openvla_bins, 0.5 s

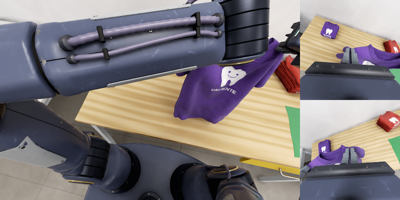R 333 -129 359, 16 -29 94, 91 42 -3, 4. L 140 -150 393, 16 -29 94, 99 -2 -17, 4. Base. Head 12 60. Camera 1547, 0 -50 -87

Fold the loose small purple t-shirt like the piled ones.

128 128 128 128 128 128 7 128 128 128 128 128 128 8 128 128 128 128 128
